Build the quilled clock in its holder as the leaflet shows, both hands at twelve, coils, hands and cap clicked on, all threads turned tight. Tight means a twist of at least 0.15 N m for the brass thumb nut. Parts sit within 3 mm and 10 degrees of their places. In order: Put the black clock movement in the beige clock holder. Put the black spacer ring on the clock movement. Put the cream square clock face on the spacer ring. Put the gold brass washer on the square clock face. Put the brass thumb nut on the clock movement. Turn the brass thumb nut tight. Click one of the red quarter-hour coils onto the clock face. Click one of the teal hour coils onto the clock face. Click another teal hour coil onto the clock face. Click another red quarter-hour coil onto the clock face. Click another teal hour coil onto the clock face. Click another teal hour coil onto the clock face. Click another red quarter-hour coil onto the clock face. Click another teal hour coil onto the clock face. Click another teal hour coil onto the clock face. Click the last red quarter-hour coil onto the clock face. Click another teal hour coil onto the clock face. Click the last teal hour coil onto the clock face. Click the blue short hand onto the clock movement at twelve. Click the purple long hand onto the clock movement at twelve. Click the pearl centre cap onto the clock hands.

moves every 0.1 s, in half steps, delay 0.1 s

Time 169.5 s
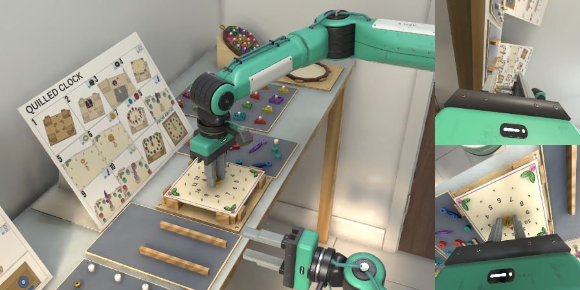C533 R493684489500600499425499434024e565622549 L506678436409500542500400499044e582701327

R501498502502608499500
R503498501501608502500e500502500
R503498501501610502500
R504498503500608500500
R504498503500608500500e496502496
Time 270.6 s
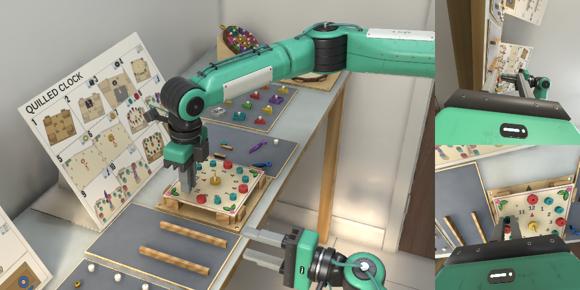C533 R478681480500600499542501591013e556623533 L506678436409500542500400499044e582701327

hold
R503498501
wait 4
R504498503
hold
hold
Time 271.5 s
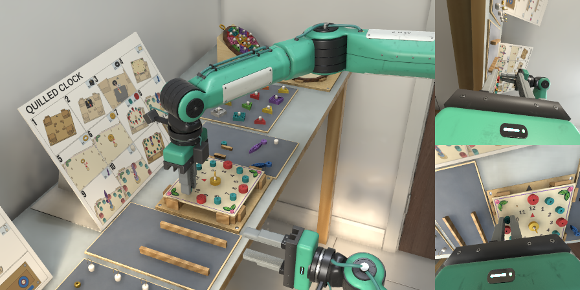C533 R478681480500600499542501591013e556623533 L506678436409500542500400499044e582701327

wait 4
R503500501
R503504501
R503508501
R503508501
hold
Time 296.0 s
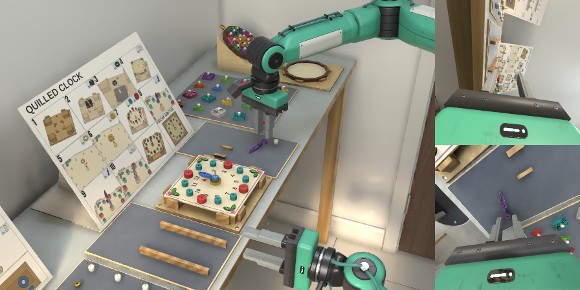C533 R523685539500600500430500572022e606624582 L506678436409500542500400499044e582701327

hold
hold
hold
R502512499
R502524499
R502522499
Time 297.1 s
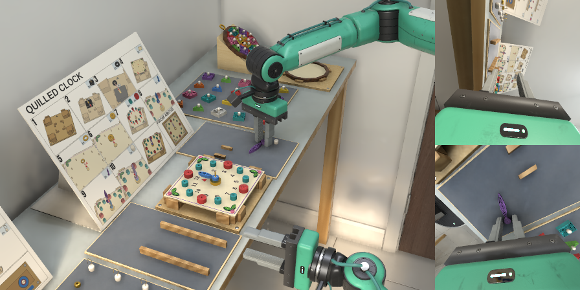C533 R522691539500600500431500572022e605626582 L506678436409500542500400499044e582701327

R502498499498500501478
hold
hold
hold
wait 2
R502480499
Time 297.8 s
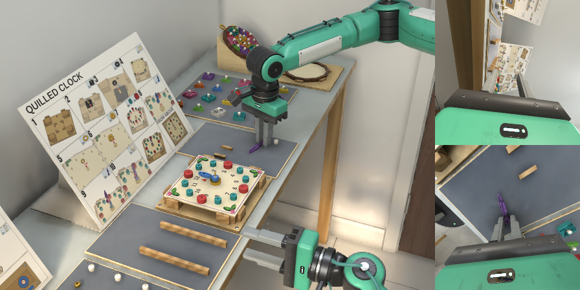C533 R522691539500600499431501572014e606626582 L506678436409500542500400499044e582701327

R502458499
R500436496500508500500
R496424487500520500500
R478420464502534499500e466464486
R463428438502548499500e441464471
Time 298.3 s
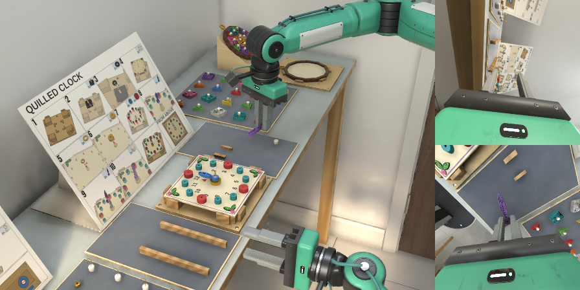C533 R520674535500600499442501582014e602619581 L507678436409500542500400499044e582701327

R450454418500554500500e426478459
R442482406500556500500
R439494403500558500500
R440496402500558500500
R441498404499556503500e422498429
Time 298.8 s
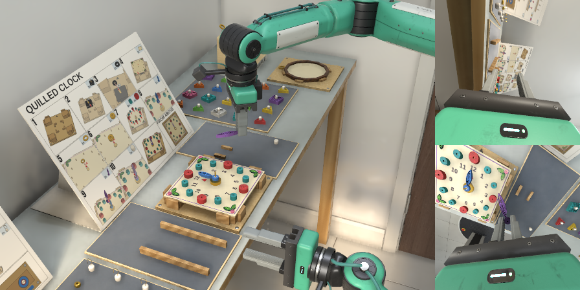C533 R504668510501600499493501600014e580617565 L506678436409500542500400499044e582701327

R442500406499556503500e430500427
R449508416501558502500e438502428
R460518433501556502500
R477524462499544503500
R494526487498532501500
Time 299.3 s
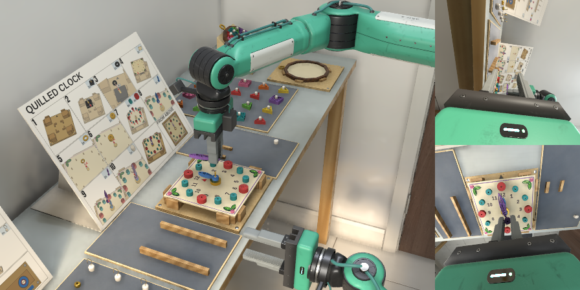C533 R492671490500600500543500590014e565618549 L506678436409500542500400499044e582701327

R504520503498518501500
R504514503
R503506501
hold
hold
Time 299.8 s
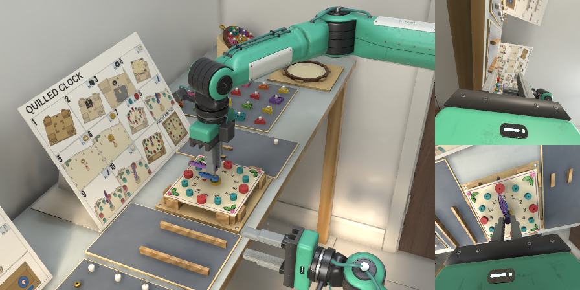C533 R492675490500600499550501587014e565620549 L506678436409500542500400499044e582701327

hold
hold
hold
hold
R503498501
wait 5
R503502501500504500500
R504506500500508500500
R503510501
R503508501
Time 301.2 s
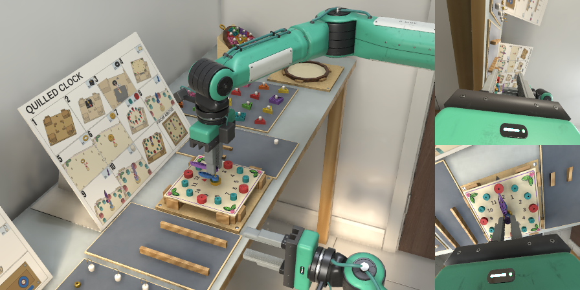C533 R492676490500600499553501585014e565621549 L506678436409500542500400499044e582701327

R503504501
hold
hold
hold
R503506501
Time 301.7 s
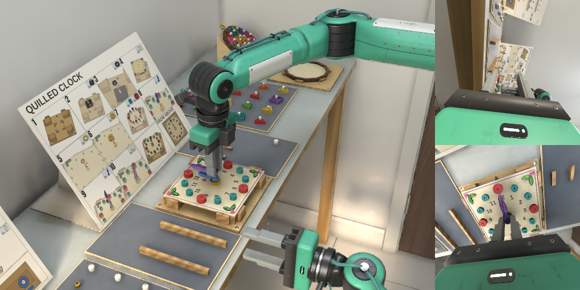C533 R492677490500600499553501585014e565621549 L506678436409500542500400499044e582701327

R503514501
R503518501
R502520499
R503518501
R503518501
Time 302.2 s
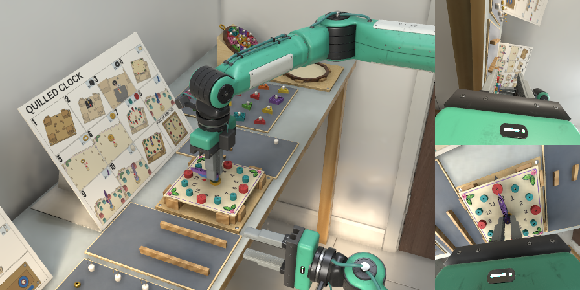C533 R492680490499600499553501585014e565623549 L507678436409500542500400499044e582701327

R503508501
R503498501
R503494501
R503492501
hold
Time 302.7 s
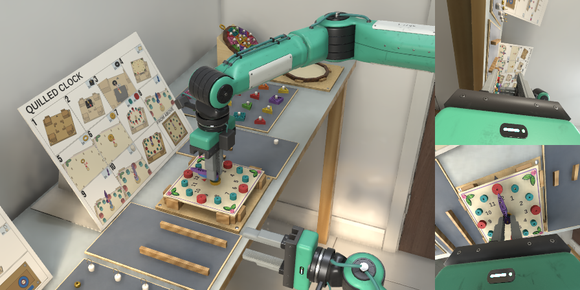C533 R492680490500600499553501585014e565623549 L506678436409500542500400499044e582701327

hold
hold
R503500501
R503502501
hold
R503498501501500502510
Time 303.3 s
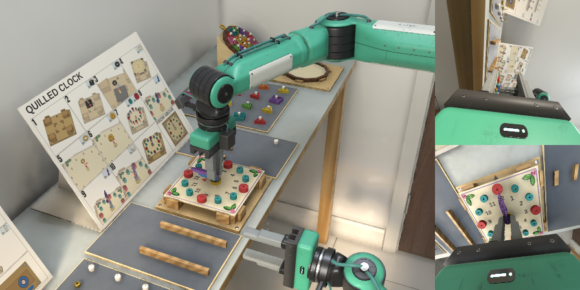C533 R492680490500600499553501585014e565623549 L506678436409500542500400499044e582701327

R503498501500500500505
R503494501500500500500
R502476499e496484497
R504458503e498472501
R518460518
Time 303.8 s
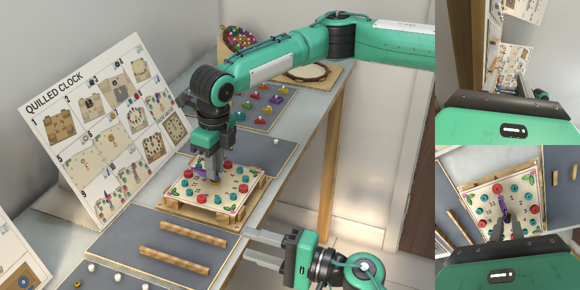C533 R492676490499600499553501585019e566620550 L506678436409500542500400499044e582701327

R532474538500498500500
R551486562500496500500
R567496581499496498500
R575498588499496498500e575502574
R575500588500494500500e584496574
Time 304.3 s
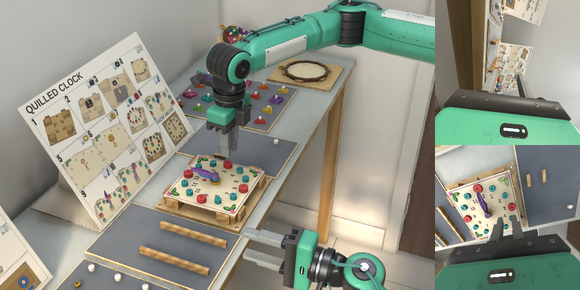C533 R504672505500600499551501586019e580619566 L506678436409500542500400499044e582700327

R575500588500494500500 Le498502501
R572500587499494498500
R572502587
R570512583499496498500
R554530563502494499500
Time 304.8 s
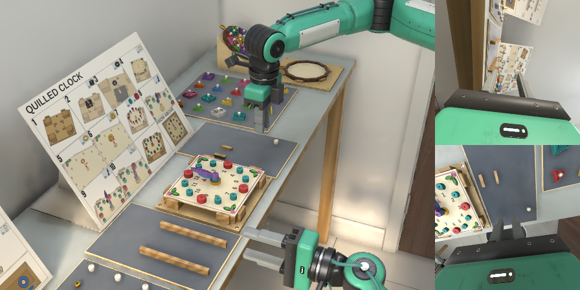C533 R524673530499600499547501589019e606619583 L506678436409500542500400499044e582701327

R535550539502494499500
R518548518
R505534506500496500500
R502522499
R501512497
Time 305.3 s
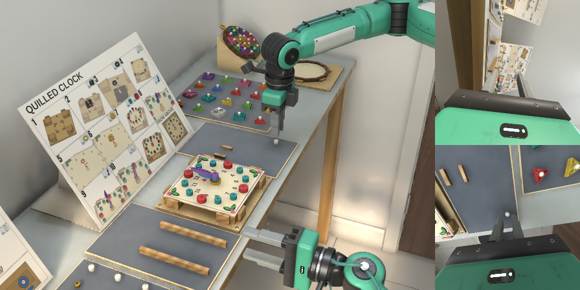C533 R531684538499600499542501591019e612624585 L506678436409500542500400499044e582701327

R501506497
R502502499
hold
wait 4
R499498498
hold
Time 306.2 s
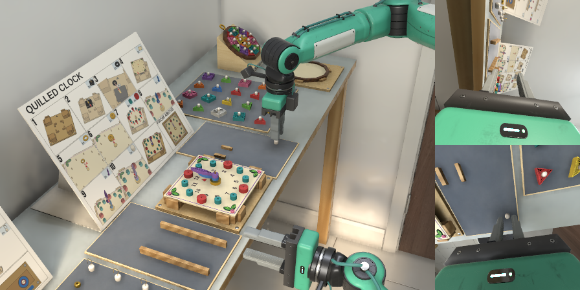C533 R531685538499600499542501591019e612624585 L506678436409500542500400499044e582701327

R501498497
hold
hold
R500512500
R498524501
R500522500
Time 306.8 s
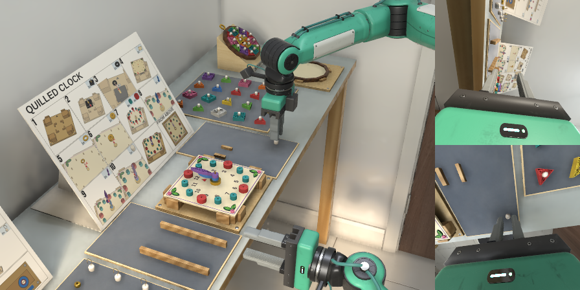C533 R530687538499600499542501591019e612626585 L506678436409500542500400499044e582701327

R502514499
R502506499
hold
hold
R502500499498502501481
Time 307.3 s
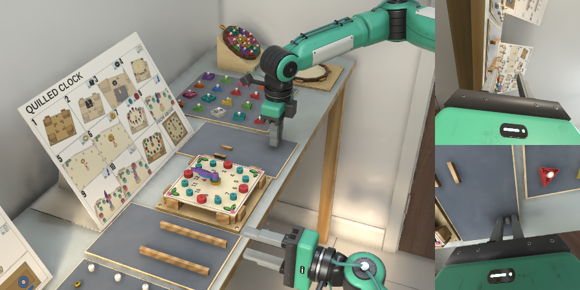C533 R530690538499600499542501591019e612627584 L506678436409500542500400499044e582701327

hold
R502498499500500500500
hold
hold
hold
R499478498
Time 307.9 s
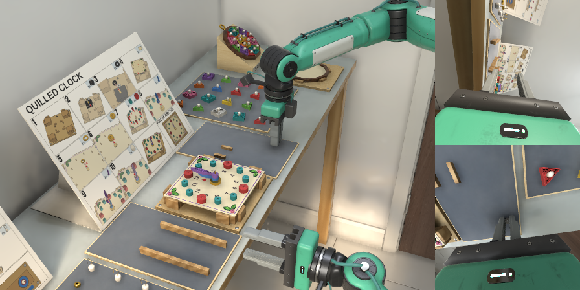C533 R530690538499600498543502590011e612627585 L506678436409500542500400499044e582701327

R499456498e496474502
R499434494
R493420486
R472420462
R451430437
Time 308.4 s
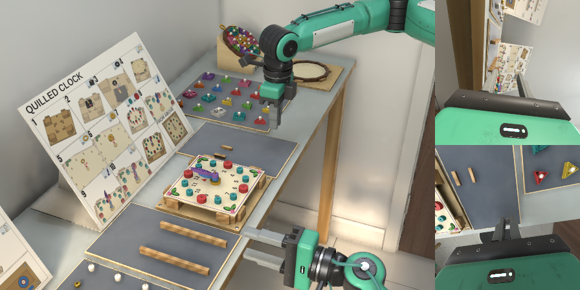C533 R527673534499600498543502590011e607619583 L507678436409500542500400499044e582701327

R437456418
R430484408e403490443
R426498405e404490436
R427498407e406496428
R429498406501498502500
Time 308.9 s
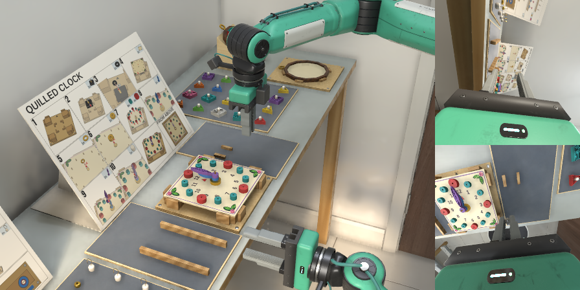C533 R508668509500600499543501590011e582616567 L506678436409500542500400499044e582701327

R429500406
R436508416501500502500
R449518434
R471524465
R493528490e492510488
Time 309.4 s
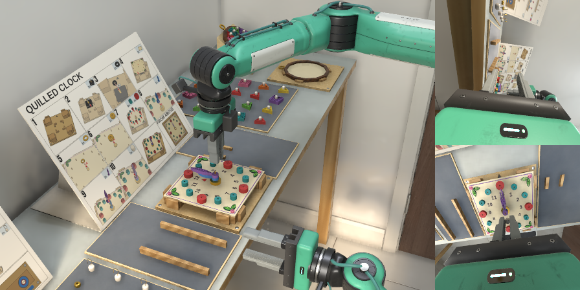C533 R492671489500600500542500591011e565618549 L506678436409500542500400499044e582701327

R504522503
R504512503
R501506502
R500502500
R503500501
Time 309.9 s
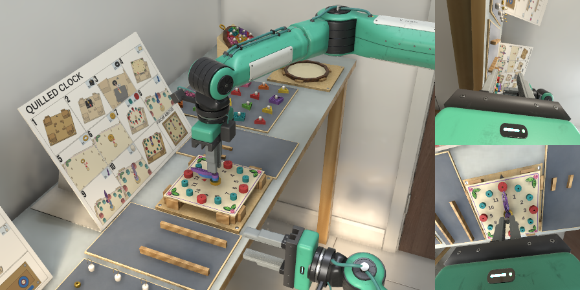C533 R492675489500600499542501591011e565619549 L506678436409500542500400499044e582701327

hold
R503498501
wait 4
R503498501
R504498503
hold
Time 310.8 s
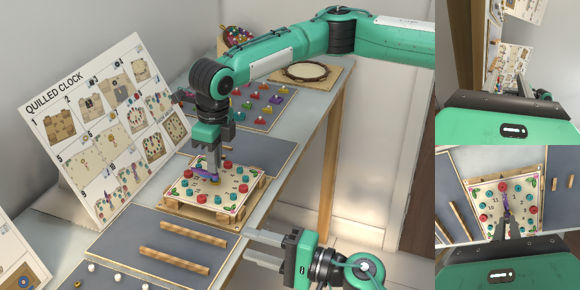C533 R492675490500600499542501591011e565620549 L506678436409500542500400499044e582701327

R503498501
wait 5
R503500501
R503504501
R503508501
R501508502
hold
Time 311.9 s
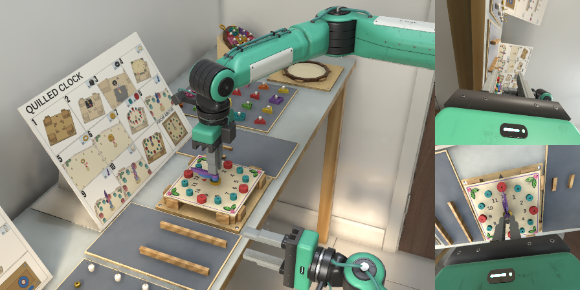C533 R492677490500600499542501591011e565620549 L506678436409500542500400499044e582701327

R502500499
hold
hold
R503508501
R503516501
R503516501
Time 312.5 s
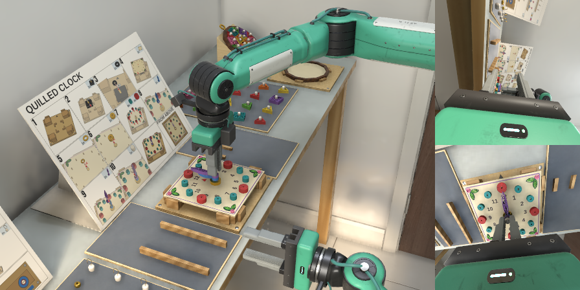C533 R492678490500600499542501591011e565621549 L506678436409500542500400499044e582701327

hold
R503506501
R503498501
R503494501
R503492501
